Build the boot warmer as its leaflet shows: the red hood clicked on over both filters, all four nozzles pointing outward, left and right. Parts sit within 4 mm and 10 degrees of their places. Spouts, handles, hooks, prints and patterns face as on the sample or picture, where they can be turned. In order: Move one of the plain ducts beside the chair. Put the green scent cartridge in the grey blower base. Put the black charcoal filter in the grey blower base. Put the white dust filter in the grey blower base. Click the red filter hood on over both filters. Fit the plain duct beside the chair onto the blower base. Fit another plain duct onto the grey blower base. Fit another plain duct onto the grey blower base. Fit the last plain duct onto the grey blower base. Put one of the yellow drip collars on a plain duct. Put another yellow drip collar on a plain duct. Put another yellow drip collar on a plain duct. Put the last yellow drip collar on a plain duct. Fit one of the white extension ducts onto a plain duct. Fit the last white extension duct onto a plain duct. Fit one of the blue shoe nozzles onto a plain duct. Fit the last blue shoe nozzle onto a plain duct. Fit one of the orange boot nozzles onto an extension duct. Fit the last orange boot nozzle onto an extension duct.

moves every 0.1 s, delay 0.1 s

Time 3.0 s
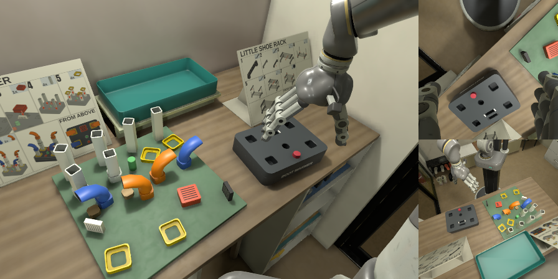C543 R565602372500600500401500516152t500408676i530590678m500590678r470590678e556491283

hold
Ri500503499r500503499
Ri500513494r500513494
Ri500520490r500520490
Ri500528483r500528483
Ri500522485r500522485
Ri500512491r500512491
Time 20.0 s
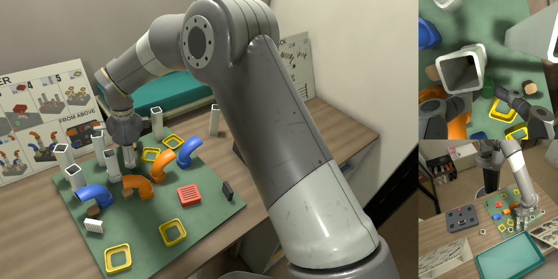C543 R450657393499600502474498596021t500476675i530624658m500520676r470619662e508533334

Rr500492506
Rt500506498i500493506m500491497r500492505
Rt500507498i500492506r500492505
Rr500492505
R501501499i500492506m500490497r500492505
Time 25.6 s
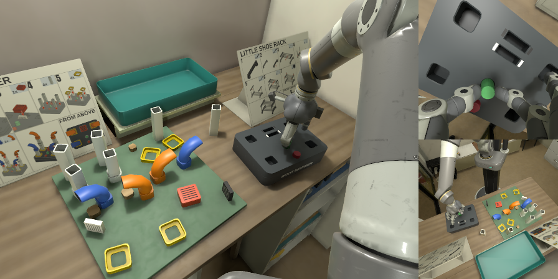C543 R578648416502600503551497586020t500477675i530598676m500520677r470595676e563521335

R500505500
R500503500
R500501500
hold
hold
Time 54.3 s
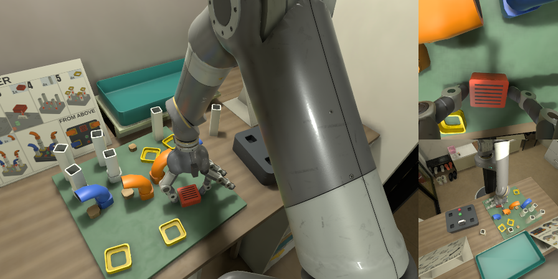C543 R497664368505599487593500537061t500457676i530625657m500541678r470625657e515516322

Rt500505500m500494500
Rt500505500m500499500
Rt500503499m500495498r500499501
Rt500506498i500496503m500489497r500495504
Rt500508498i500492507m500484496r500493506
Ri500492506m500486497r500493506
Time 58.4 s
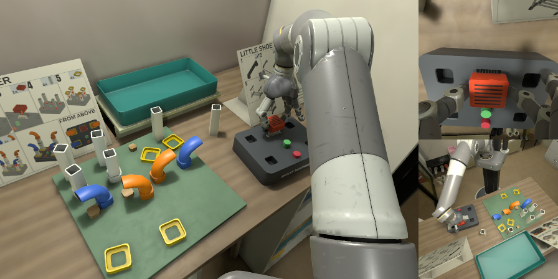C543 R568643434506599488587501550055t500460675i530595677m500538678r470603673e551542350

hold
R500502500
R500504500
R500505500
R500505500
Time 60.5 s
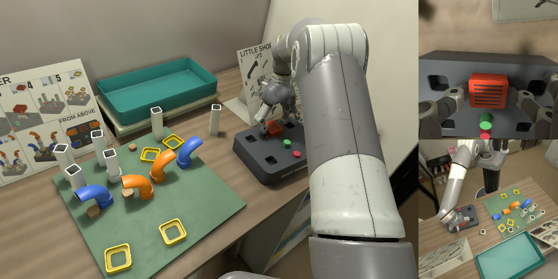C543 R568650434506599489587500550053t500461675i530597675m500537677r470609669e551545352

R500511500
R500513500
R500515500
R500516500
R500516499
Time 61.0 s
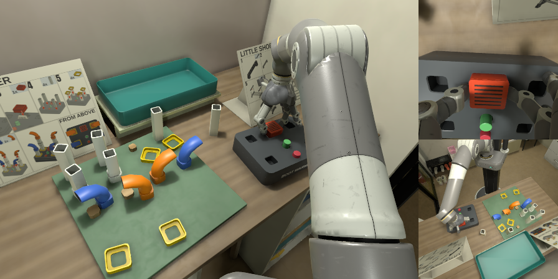C543 R568651435506599489587500550053t500461675i530595676m500537677r470604673e551545352

R500517499499500499500
hold
hold
R500513499t500519496i500498501m500469491r500504498
R500509499t500513498m500477495
R500506500500500500500t500510499m500482497
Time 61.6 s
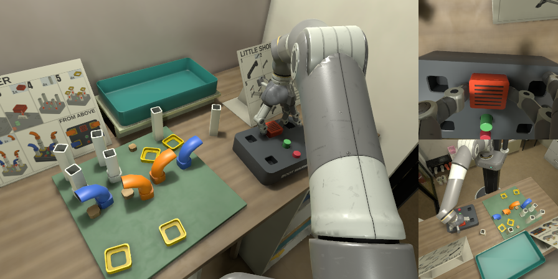C543 R568651435506599489587500550053t500461675i530594676m500537677r470605672e551545352

R500504500t500508499m500486498
R500503500t500506499m500489498
R500502500t500502500i500502499m500497500
Ri500510495r500504497
R500502500i500515492r500507495
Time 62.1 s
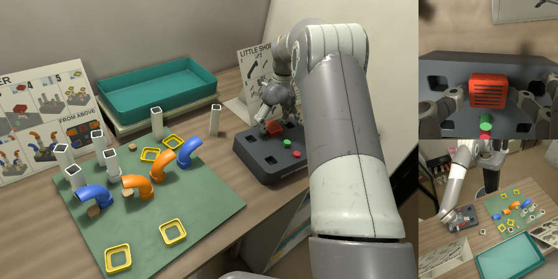C543 R568650434506599489587500550056t500459676i530594676m500538678r470607671e551544352

Ri500515492r500507495
Ri500511493
Ri500507495r500503497
hold
hold
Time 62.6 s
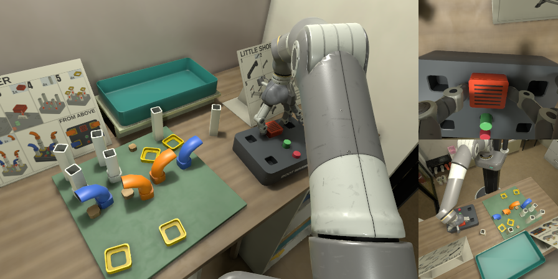C543 R568650434506599489587500550056t500459676i530612666m500538678r470614665e551544352

R500501500
R500500500i500502499
R500498500
R500497500
R500497500
R500496500
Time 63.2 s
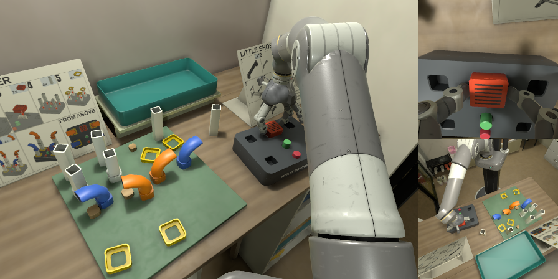C543 R568650434506599489587500550057t500459676i530616664m500539678r470615664e551544352

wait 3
Rt500501500m500498500
R500500500t500501500m500501500
Rt500498500m500502500
R500499499t500497500m500503500
R500493499t500496500m500504500
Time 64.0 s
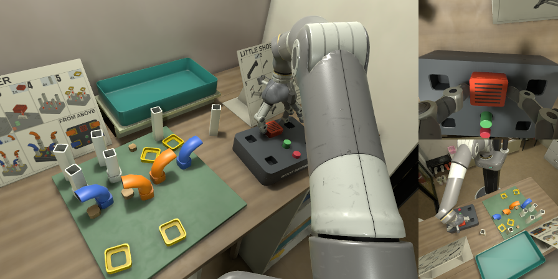C543 R568649434506599489587500550060t500457676i530616664m500540678r470615664e551543351

R499486500t500496500i500503498m500505500r500503498
R497478501i500506496r500506496
R493471502500501500500i500507495m500502500r500507495
R481469504501505500500i500505496r500505496
R467471507502508500500t500499500i500503497r500503497
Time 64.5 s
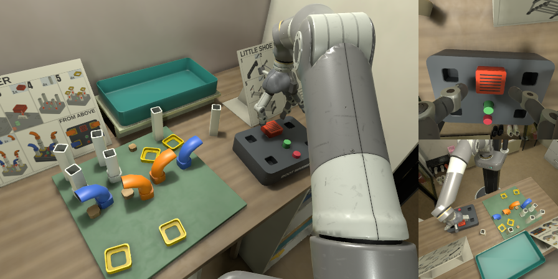C543 R562635436505599490589500545068t500454676i530623659m500545678r470623658e548538349

R456476510503512500500
R451483511504515500500i500502498
R449487512504516501500i500504496r500504496
R449490513504517501500
R451495512504516501500
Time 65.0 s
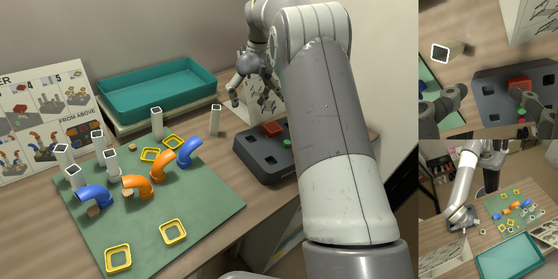C543 R534626441503600496599498517068t500454676i530622660m500545678r470622660e536538347

R452499511504514502500
R460505509503511502500
R470510507502508501500
R483513505
R492512503501501501500
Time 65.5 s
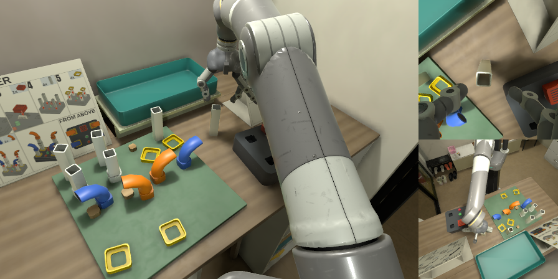C543 R517631445501600500600499501068t500453676i530622660m500545678r470622660e528543348

R498508500
hold
R500500500500500500500
hold
hold
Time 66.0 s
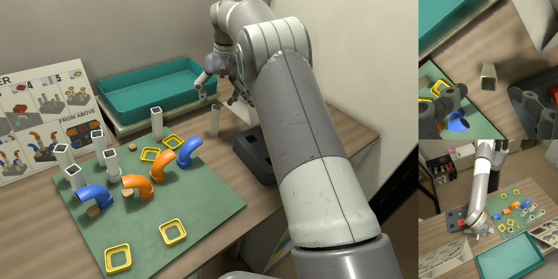C543 R517632445500600500600500501068t500453676i530622660m500545678r470622660e527544349

R501503500t500504500i500503497m500495500r500503497
R501508501t500512500m500488500
R500513501t500508500m500492500
R500515501t500503499i500502498m500497499r500502498
R500515500t500503500i500504497m500496500r500504497
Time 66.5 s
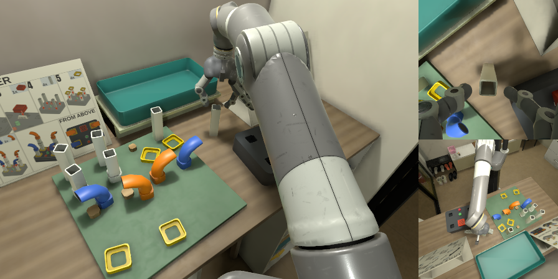C543 R517637445500600500600500501052t500461676i530621661m500536678r470621660e527546350

R501514500m500496499r500503497
R500511500i500502498r500501499
R500507500t500501500i500502498m500499500r500502498
R500503500t500502500i500498501m500497500r500499501
Rt500503500i500501499m500499501r500502498
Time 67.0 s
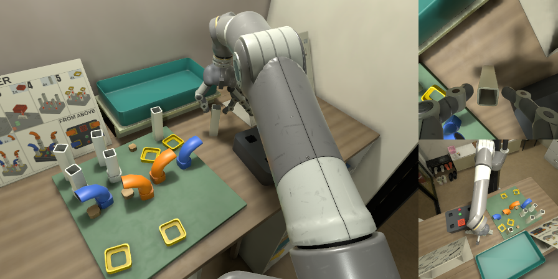C543 R517642445500600500600500501044t500464676i530622659m500531678r470623658e527548350

Ri500499501m500498500r500499501
Rt500501500i500502498m500500501r500501499
Rt500504500m500496500r500501499
Rt500511500m500495500
Rm500494500
R500500499t500505500m500494500
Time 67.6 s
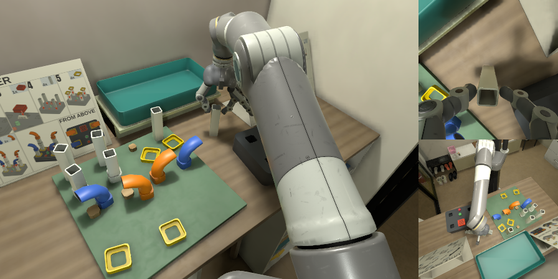C543 R517642445500600500600500501030t500474676i530624657m500527679r470625657e527548350

Rm500499500
Rt500505498i500498502m500490497r500498502
Rt500512496i500496504m500482493r500493506
Rt500516494i500493506m500476490
Ri500492506m500477491r500492506
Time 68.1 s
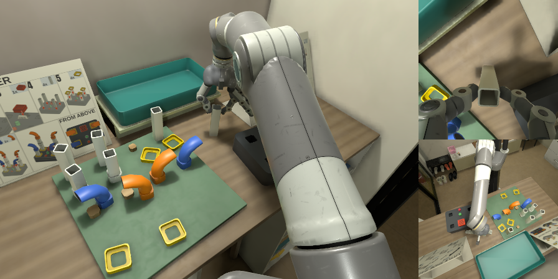C543 R517643445500600500600500501027t500474676i530621660m500525678r470620661e527548350

Rt500516495i500492506r500492506
Ri500492506r500492506
Ri500492505r500492505
Ri500492505r500492505
R500499500i500492505r500492505
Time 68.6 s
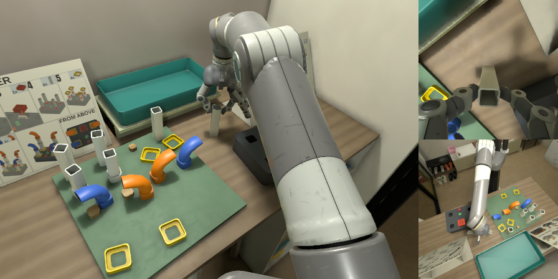C543 R517643445500600500600500501027t500475676i530608669m500525678r470608669e527548350

R500493500i500492505r500492505
R500486499i500492505r500492504
R501477499i500491504
R503471498500499500500
R511466492500496500500i500496502r500496502
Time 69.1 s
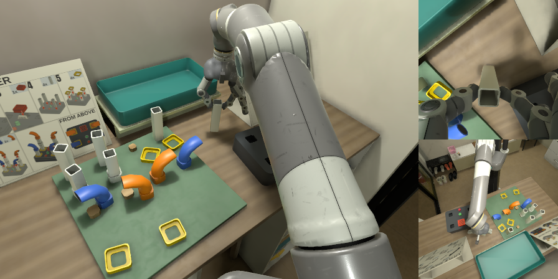C543 R518631444500600500600500502027t500475676i530595676m500525678r470598675e528544348

R520465485500492500500
R528469478500487500500
R532476475499484500500
R533482475499482499500e520470480
R532487475499482499500
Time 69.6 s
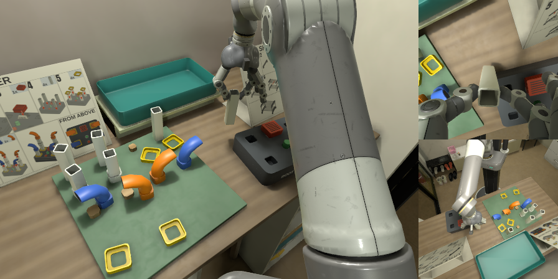C543 R534618433500600501595500530027t500475676i530595676m500525678r470594677e536525338

R532491475499483499500
R531497476499484499500
R525507481499489500500
R518516487499494500500
R509518494
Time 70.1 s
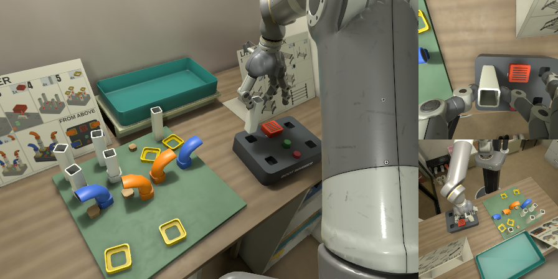C543 R548620423501600500587499550027t500475676i530595676m500525678r470594677e544516331

R501515499
R500508500
R500502499500500500500
hold
hold
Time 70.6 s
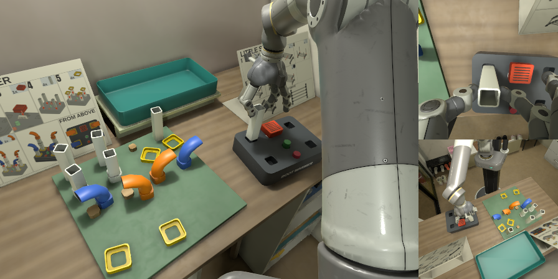C543 R548624423501600500587499550027t500475676i530595676m500525678r470594677e544517332

R500501501
R500503501
R500504500
R500505499
R500505500
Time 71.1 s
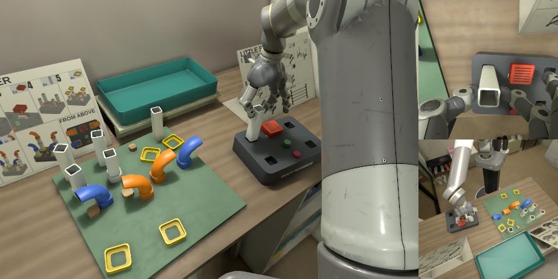C543 R548626423501600500587499550027t500475676i530595676m500525678r470594677e544517332

R500505500
R500505500
R500505500
R500506500
R500507500
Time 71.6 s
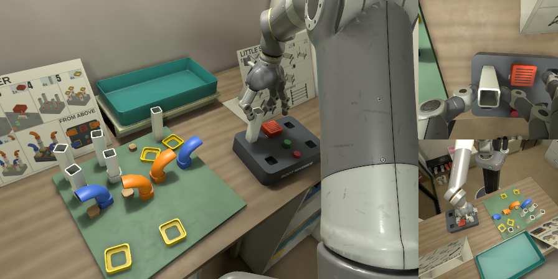C543 R548628423501600500587499550027t500475676i530595676m500525677r470594677e544518333

R500508500
R500509500
R501510500
R501510500
R500509500
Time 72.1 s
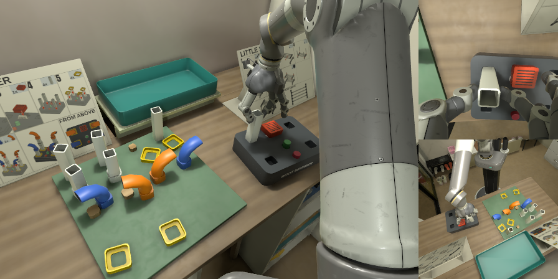C543 R548631423501600500587499550027t500475676i530595676m500525677r470594677e544519334

R500509500
R501510500
R501510500
R500509499
R500508499
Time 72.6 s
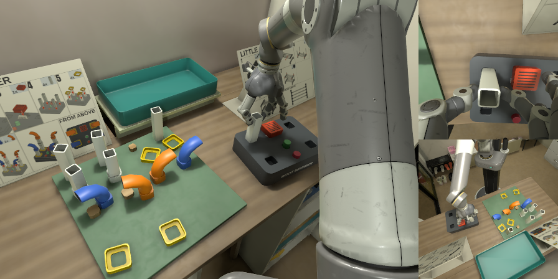C543 R548633423501600500587499550027t500475675i530595676m500525677r470594677e544520335

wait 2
R500504500500500500500t500507498m500488497
R500501500t500499500m500499500
R500500500t500498500m500501500
R500500500t500497500m500502500
R500494500t500497500m500503500
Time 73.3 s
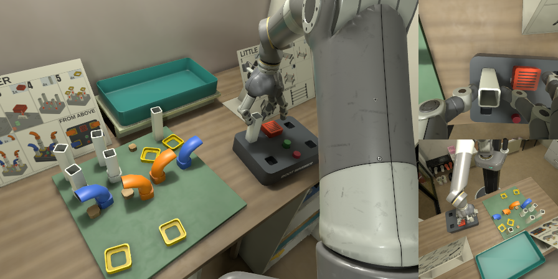C543 R548632423501600500587499550031t500473676i530595676m500527678r470594677e544519334

R500486500t500494500i500508496m500505500r500509496
R500477500t500494500i500517491m500505500r500517491
R497472500i500520488m500502500r500517490
R484471502i500519487r500515490
R469475504501500501500r500513490
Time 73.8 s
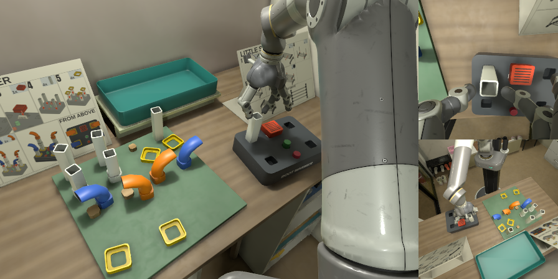C543 R547622423501600501587499550042t500467676i530612667m500532678r470610668e543516331

R457483506i500509493r500512491
R451490507502500501500i500505495
R449497507502500501500
R448500507502500502500i500502498r500502498
R448502506503500502500
